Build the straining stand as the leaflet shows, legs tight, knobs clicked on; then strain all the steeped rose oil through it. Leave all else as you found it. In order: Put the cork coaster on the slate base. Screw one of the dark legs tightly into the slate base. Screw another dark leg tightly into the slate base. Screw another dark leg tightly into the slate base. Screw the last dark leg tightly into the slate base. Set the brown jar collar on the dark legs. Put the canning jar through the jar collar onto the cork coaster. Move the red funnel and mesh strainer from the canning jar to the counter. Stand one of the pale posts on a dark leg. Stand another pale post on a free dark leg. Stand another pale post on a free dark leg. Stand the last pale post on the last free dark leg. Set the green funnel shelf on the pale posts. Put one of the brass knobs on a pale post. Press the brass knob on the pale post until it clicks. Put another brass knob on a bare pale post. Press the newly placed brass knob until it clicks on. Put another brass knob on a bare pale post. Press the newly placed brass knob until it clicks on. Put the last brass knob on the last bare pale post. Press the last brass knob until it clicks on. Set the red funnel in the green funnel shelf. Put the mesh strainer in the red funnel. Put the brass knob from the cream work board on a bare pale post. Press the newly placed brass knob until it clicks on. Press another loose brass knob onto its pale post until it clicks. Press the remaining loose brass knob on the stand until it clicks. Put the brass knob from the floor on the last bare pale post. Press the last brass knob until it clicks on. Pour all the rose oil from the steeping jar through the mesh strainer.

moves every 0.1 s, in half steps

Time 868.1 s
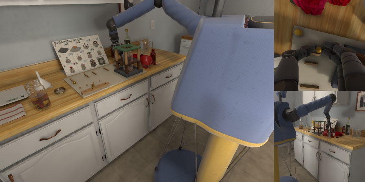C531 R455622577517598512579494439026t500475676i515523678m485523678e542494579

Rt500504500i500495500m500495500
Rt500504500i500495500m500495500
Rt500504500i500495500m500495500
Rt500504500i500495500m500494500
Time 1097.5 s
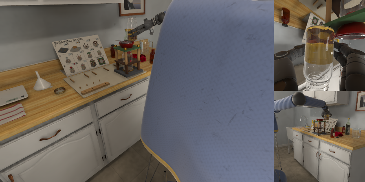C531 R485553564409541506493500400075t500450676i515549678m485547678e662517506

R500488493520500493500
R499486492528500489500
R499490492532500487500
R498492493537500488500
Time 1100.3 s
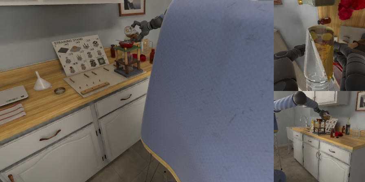C531 R485555566426537556514590458075t500451676i515550678m485547678e659515508

R501492496504500498500
R501492496504500498500
R499492494504500498500
R499494494506500499500
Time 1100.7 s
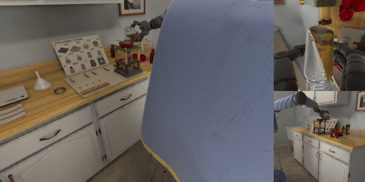C531 R485555565427536558515591462075t500451676i515550678m485547678e659515508

R501494496506500499500
R501492496504500498500
R501490496504500498500
R499492494504500498500
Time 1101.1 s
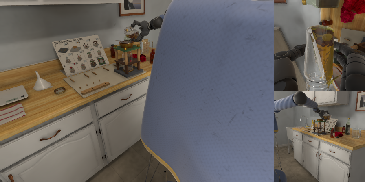C531 R485555566427535559516592465075t500451676i515550678m485547678e659515508

R501492496504500498500
R501492496504500498500
R500492497504500498500
R500492497506500499500
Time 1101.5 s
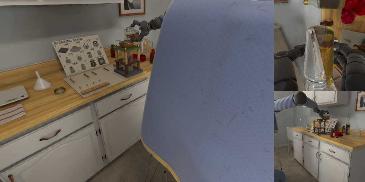C531 R485554566428534560517593468075t500451676i515550678m485547678e659515508

R501490496
R501492496503500500500e505496496
R499490494504500498500e501494498
hold
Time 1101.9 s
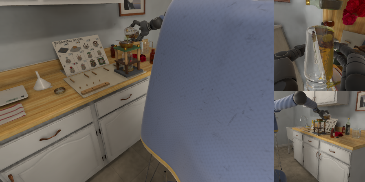C531 R485554565428533561518594471075t500451676i515550678m485547678e659514508

hold
hold
hold
hold
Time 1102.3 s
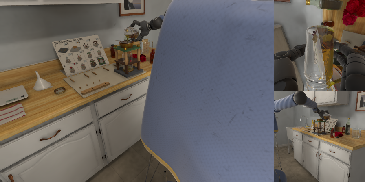C531 R485554565428533561518594471075t500451676i515550678m485547678e658514508

hold
hold
hold
hold
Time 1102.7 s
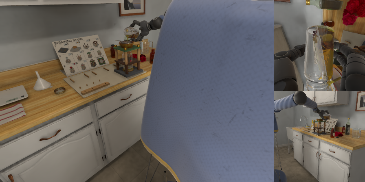C531 R485554565428533561518594471075t500451676i515550678m485547678e658514508

hold
hold
hold
hold
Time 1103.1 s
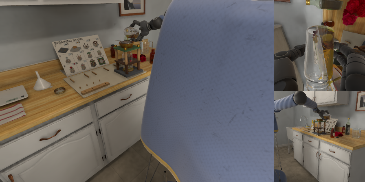C531 R485554565428533561518594471075t500451676i515550678m485547678e658514508

hold
hold
hold
hold
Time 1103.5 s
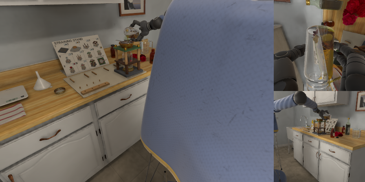C531 R485554565428533561518594471075t500451676i515550678m485547678e658514508

hold
hold
hold
hold
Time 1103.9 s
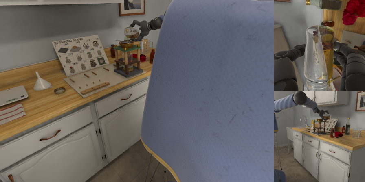C531 R485554565428533561518594471075t500451676i515550678m485547678e658514508

hold
hold
hold
hold
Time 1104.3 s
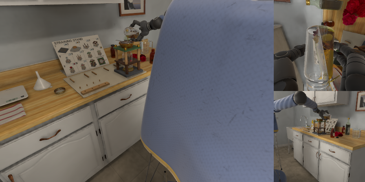C531 R485554565428533561518594471075t500451676i515550678m485547678e658514508

hold
hold
hold
hold
